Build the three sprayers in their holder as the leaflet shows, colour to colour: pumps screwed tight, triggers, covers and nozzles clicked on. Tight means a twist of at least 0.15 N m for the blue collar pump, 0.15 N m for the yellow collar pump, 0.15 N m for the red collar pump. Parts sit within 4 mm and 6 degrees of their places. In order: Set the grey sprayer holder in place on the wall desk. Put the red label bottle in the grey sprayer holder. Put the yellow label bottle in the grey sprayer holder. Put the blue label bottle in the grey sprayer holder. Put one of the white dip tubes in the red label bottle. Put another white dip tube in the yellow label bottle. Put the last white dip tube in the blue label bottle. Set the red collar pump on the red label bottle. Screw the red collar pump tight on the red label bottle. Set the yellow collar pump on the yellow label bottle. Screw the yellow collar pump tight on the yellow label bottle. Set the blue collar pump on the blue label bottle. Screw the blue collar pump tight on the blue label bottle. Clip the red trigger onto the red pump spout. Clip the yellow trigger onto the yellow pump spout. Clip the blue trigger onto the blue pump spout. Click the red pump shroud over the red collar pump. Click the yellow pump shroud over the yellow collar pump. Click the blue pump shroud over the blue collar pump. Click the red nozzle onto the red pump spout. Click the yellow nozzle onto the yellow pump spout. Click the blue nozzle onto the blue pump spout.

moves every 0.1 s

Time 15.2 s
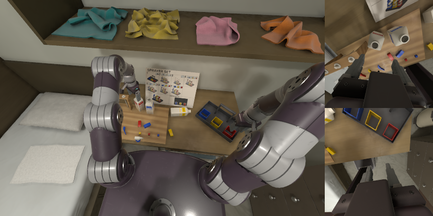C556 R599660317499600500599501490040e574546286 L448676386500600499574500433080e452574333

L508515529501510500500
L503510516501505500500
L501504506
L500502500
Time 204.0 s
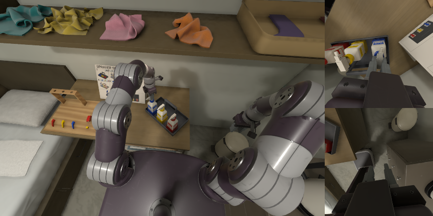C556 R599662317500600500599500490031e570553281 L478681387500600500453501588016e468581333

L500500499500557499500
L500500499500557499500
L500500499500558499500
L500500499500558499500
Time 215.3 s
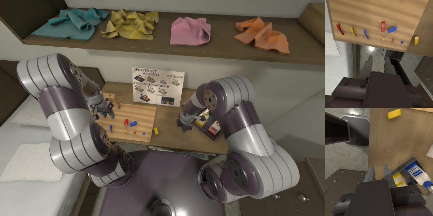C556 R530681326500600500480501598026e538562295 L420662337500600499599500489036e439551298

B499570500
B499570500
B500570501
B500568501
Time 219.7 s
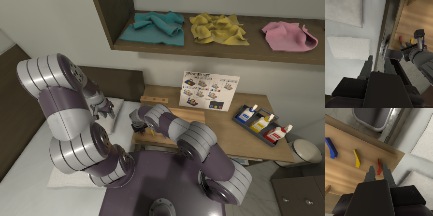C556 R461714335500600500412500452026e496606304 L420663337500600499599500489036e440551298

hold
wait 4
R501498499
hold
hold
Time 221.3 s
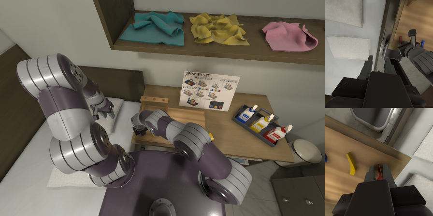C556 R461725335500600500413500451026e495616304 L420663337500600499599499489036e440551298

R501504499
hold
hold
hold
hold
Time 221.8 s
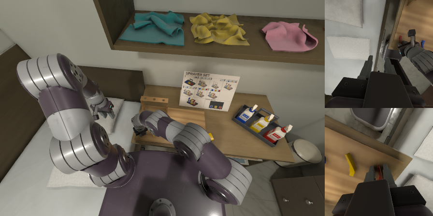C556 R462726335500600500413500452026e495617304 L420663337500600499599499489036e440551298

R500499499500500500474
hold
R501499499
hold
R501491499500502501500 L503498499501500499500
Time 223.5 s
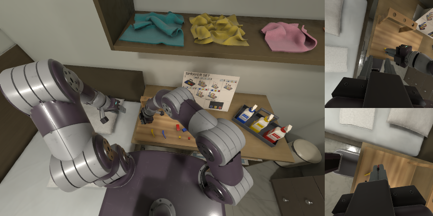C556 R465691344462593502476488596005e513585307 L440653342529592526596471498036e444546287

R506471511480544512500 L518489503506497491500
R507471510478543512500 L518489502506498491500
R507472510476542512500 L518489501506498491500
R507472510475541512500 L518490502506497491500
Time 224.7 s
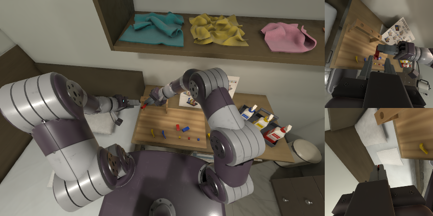C556 R473655359425566505561572468005e532568310 L462641346555566551578437496036e448547279

R501494501493506503500 L503497499501500498500
hold
hold
hold
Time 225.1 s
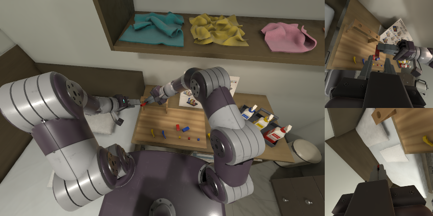C556 R473654359423564504557571460005e532568311 L463640346557564552577436496036e448547280

hold
hold
L502500498
hold
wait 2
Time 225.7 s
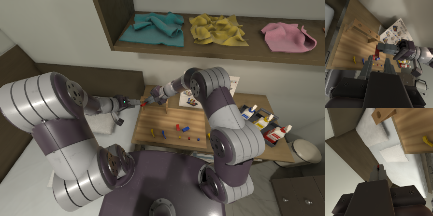C556 R473654359423564504557571460005e532568311 L463641346557564552577436496036e448547280

B500499500
B500495500
B500489500
B500482500
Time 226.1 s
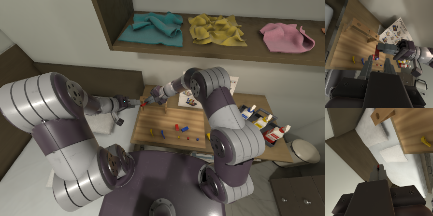C556 R474654359424564504558571460005e533568311 L464641346557564552576436496036e449547279

B500477500
B500471499
B500466499
B500461500
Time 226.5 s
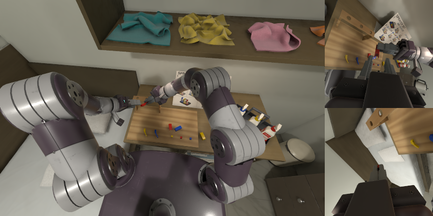C556 R474654359423564504558571460005e531568311 L463641346557564552577436496036e447547280

B501456499
B501451499
B500447499
B500443499
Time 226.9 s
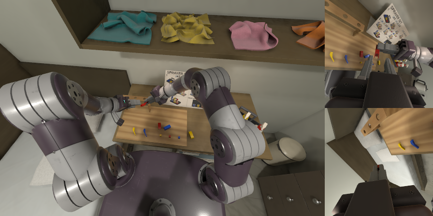C556 R474654359423564504558571460005e530568311 L463641346557564552577436496036e446547279

B500439499
B500436499
B501434499
B501432499
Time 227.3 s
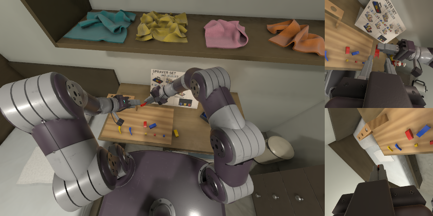C556 R473654359423564504558572460005e529568311 L463641346557564552577436495036e445547280

B500430499
B500429499
B500428499
B500428499
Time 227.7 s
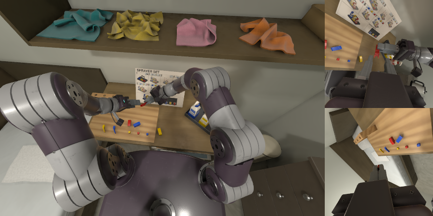C556 R473654359423564504558572460005e528568311 L463641346557564552577436496036e444547280

B501428499
R501499499 B501429499
B500430499
B500431499
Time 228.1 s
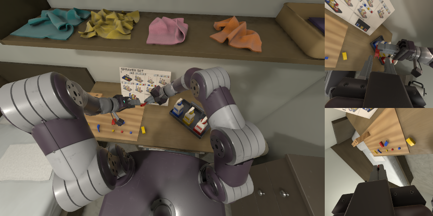C556 R473654359423564504557571460005e528568311 L463641346557564552577436496036e444547280

B500434499
B501437499
B501440499
B500443499
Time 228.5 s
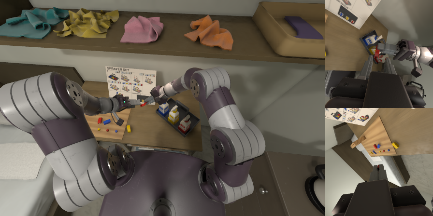C556 R473654359423564504557572460005e529568311 L463641346557564552577436496036e445547280

B500447499
B500451500
B500456500
L499499499 B500461499
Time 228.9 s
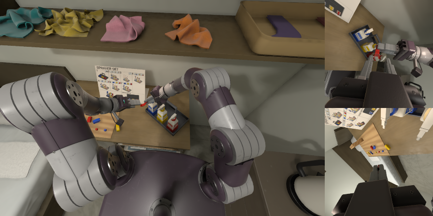C556 R473653359423564504557572460005e529568311 L463640346556564552577436496036e445547280

B500466499
B500472500
B501477500
B500483500
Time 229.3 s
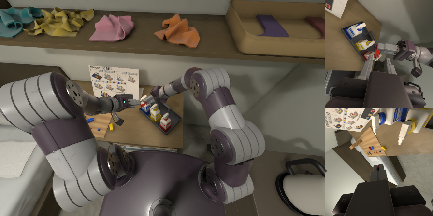C556 R473653359423564504557572460005e531568311 L463640346556564552577436496036e447547280

B500489500
B500495499
hold
hold
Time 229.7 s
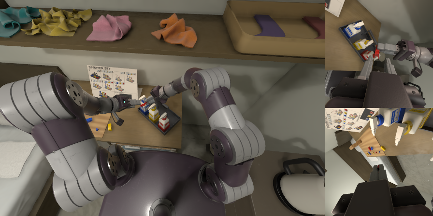C556 R473653359423564504557572460005e532568311 L463640346557564552577436496036e448547280

hold
hold
hold
L503504502
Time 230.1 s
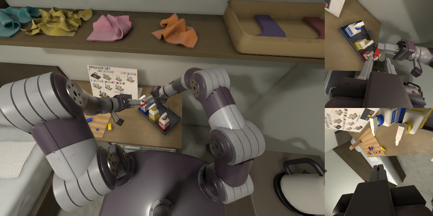C556 R473654359423564504557572460005e532568311 L463641346557564552577436496036e448547280

Re500501500 L505509506e495502516
L508513510e494504521
Re500501500 L510515511e496506523
L510512509
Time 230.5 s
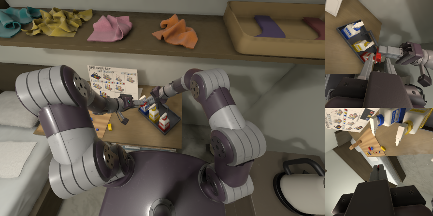C556 R473654359423564504557572460005e533569310 L467648351557564551576436495036e446550288

L509508506
L507505503
L504502501
hold
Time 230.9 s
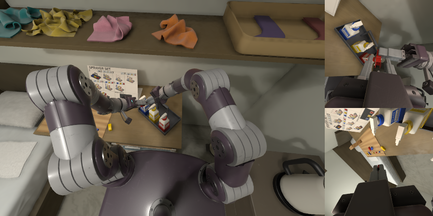C556 R473654359423564504557572460005e532569310 L469650353557564552577436495036e447552291

hold
L500499500500500500464
hold
L501499499
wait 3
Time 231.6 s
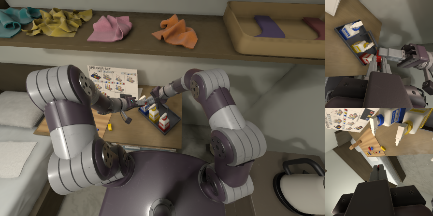C556 R473654359423564504558571460005e532569310 L469650353557564551577436496016e447552291

R501499499500500500521
hold
hold
hold
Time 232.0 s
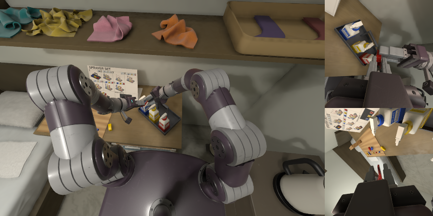C556 R473654359423564504558571460026e533569310 L469650353557564551577436496016e447552292

R505495498 L497495495
R513488498 L491488490
R519484497 L489486486497497499500
R522483497501499499500 L491487484491493498500
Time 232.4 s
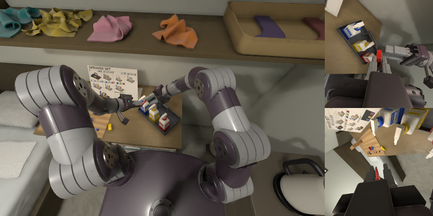C556 R478650358423564505557571460026e536565308 L466646350556565552576435498016e447549287

R521487500502498498474 L498494485485488497500
R520496504502497496500 L509506488479483496500
R520506508503496494500 L517515491475477496500
R521516513504495493500 L521520492472472497500
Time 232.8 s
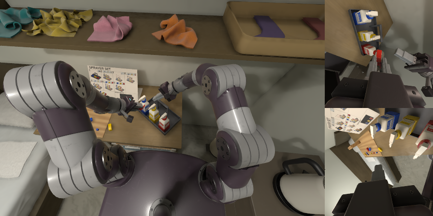C556 R487649361427568504563569465000e539563309 L468648345548576544567436537016e450545285

R522525516505494491500 L523522492471468497500
R523532519506493490500 L522523493473466498500
R522537519507493489500 L521523495475465500500
R519539518507492488500 L520523495477464502500
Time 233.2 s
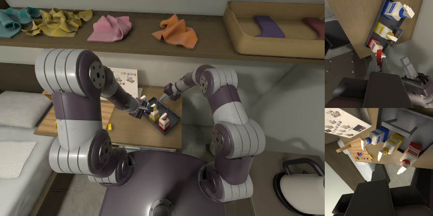C556 R497662369437578503576562478000e541572316 L478659343531591529533461586016e458544296

R515535516506493490500 L517521495481468502500
R511526511504495492500 L512515497488475502500
R507520507503496494500 L509511498492481502500
R505517506503496495500 L507509497492483502500
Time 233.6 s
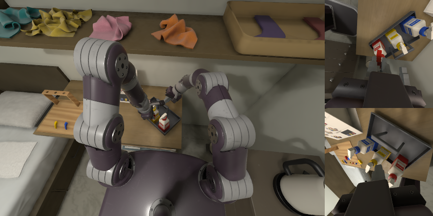C556 R502675374447585503584553489000e540581321 L484667341518597518496483598016e467546306

R506517506503496495500 L507510497492483502500
R506518506502496494500 L507511498492482503500
R505519505502496495500 L507512499493482504500
R505519504503496495500 L506512499493481505500
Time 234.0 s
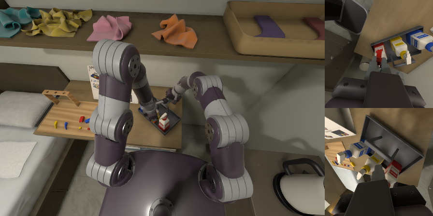C556 R504684378454589502588547497000e539588325 L487673340510599509471494595015e473550312

R505519503503497495500 L505512498494481505500
R504520502502497495500 L503514498495482505500
R502521502501497496500 L502519497495484505500
R501519501 L501519498496488504500
